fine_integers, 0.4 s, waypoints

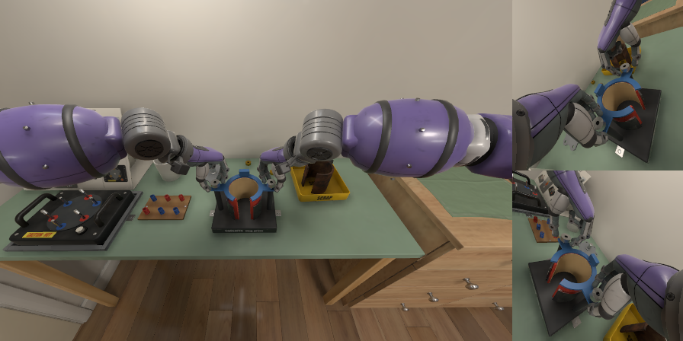R 513 -44 953, -1 -1 -100, 83 56 -1, 32, tips 15 23 124, 24 69 125, 6 70 126, -10 40 64. L 512 117 954, -1 1 -100, -79 62 1, 31, tips 15 -24 125, 24 -70 126, 6 -70 126, -10 -40 65. Base. Head 0 42. Camera 175 0 1303, 74 0 -67, 0 -100 0
51251,-4360,95335,-14734,-27736,147,3156,1476,2315,12415,2368,6929,12523,569,7013,12554,-1007,4029,6417,51168,11725,95387,13726,-28232,-179,3142,1509,-2397,12462,2353,-7050,12557,581,-7029,12562,-991,-4022,6509,0,0,0,-11,7318

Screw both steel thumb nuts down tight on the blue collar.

51429,-4446,95365,-4844,-31035,142,3150,1477,2423,12415,2362,6921,12518,670,7013,12554,-1007,3975,6528,51383,11752,95488,22366,-22080,-119,3134,1487,-2411,12461,2342,-6991,12544,579,-7075,12478,-994,-4011,6553,13,-23,-4,-20,7318
